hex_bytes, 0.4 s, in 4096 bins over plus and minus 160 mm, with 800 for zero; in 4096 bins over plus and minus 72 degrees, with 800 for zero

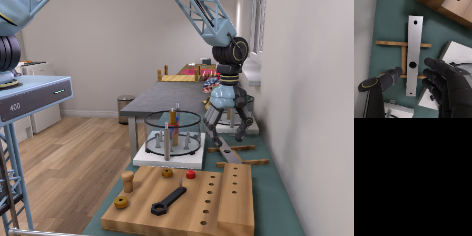R 163 329 869, 1 100 1, -99 1 -13, 52, tips 0 -39 176, 30 36 178, 0 36 178, -30 36 178. Camera 406, 0 29 96, 100 1 0

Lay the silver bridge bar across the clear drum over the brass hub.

7FC7FE816800800800A85800800800800800800800800800800800800
